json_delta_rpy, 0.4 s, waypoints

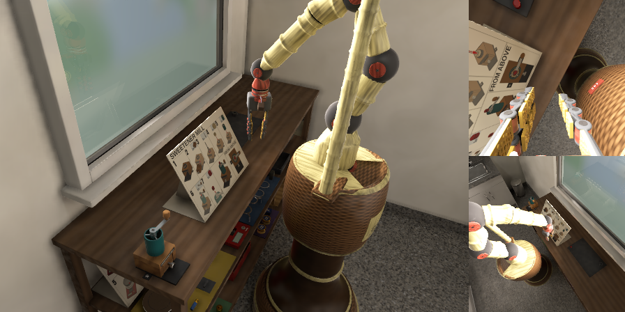R 347 73 1035, -1 1 -100, -75 -66 0, 38. Base. Camera -338 1153 1823, 48 -66 -58, -79 -61 4

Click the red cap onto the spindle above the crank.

{"arm": {"position": {"x": 104.5, "y": -96.4, "z": -46.6}, "rotation": {"roll": -0.9, "pitch": -0.1, "yaw": 7.7}, "grip": 0.31}, "base": {"forward": 0.1, "left": -0.1, "turn_left": 0.0}}
